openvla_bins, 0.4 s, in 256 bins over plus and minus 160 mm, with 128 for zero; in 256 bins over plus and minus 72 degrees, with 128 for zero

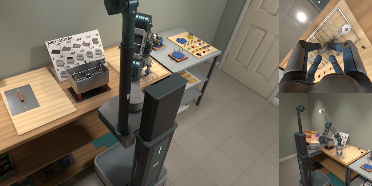R 30 -164 1662, -9 73 68, -61 -58 54, 43, tips 0 -31 157, 30 0 157, 0 31 158, -30 0 157. Base. Camera 1063, 9 -73 -68

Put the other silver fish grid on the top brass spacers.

127 135 133 127 129 128 69 128 128 128 128 128 128 128 128 128 128 128 128 128 128 128
